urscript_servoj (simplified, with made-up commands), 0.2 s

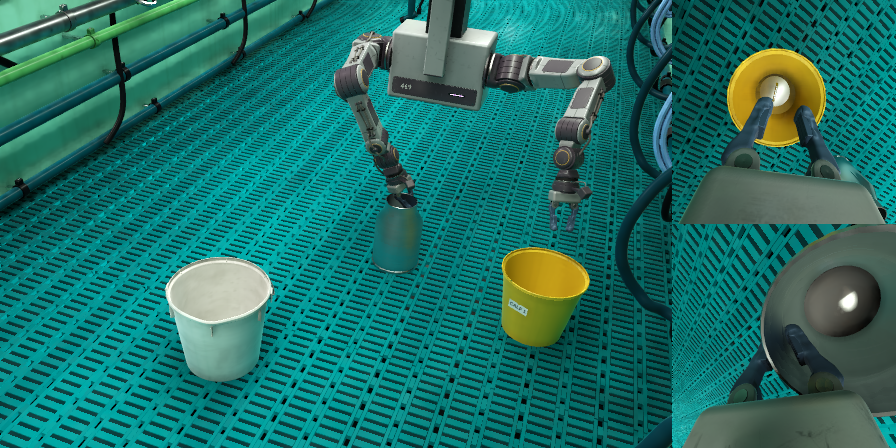R joints 93 -3 24 111 -4 13 -57, 215 -6 197, -12 46 -88, 86 -40 -32, 4. L joints 133 63 22 96 43 2 137, 428 450 357, 39 13 -91, 33 -95 0, 25. Torso joints 17. Base. Camera 2067 378 1286, -80 -27 -53, -35 94 5
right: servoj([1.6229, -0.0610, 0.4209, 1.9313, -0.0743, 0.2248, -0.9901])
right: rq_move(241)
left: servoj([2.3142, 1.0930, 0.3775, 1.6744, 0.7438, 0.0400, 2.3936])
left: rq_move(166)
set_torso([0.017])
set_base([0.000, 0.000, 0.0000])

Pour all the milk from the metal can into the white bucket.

right: servoj([1.6304, -0.0578, 0.4209, 1.9380, -0.0833, 0.2262, -1.0041])
right: rq_move(255)
left: servoj([2.3143, 1.0936, 0.3768, 1.6722, 0.7433, 0.0389, 2.3913])
